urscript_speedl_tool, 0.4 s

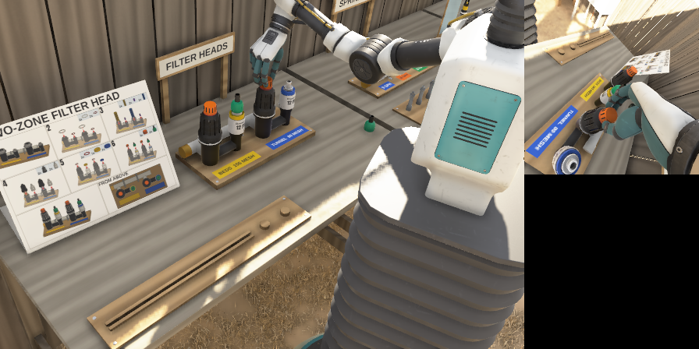R 66 773 1336, -1 100 1, -60 0 -80, 27, tips 15 27 124, 24 68 125, 6 70 126, -10 40 65, -21 39 59. Base. Camera 987, 4 65 76, 100 -6 0

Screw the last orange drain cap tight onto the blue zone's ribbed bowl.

speedl(in_tool([0.000, -0.001, -0.002, 0.01, 0.01, 1.71]), a=5)
rq_move(226)
set_thumb([0.003, 0.019, -0.011])
set_index([-0.002, -0.014, -0.004])
set_middle([-0.002, -0.013, -0.006])
set_ring([0.000, 0.000, -0.006])
set_little([0.002, 0.003, -0.006])
set_base([0.000, 0.000, 0.000])
